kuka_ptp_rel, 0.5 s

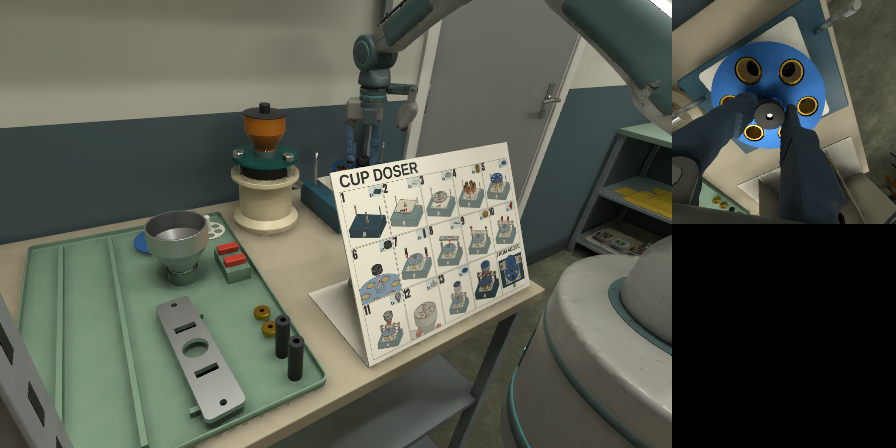R joints 1 53 71 -4 59 -135, 703 -30 144, -5 -6 -100, -70 -71 8, 34. Torso joints 255. Base. Camera -3 557 483, 70 -50 -50, -54 -84 8

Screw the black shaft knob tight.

PTP_REL {A1 0.13, A2 0.09, A3 -0.16, A4 4.95, A5 0.97, A6 58.43}
GRIP(24.9)
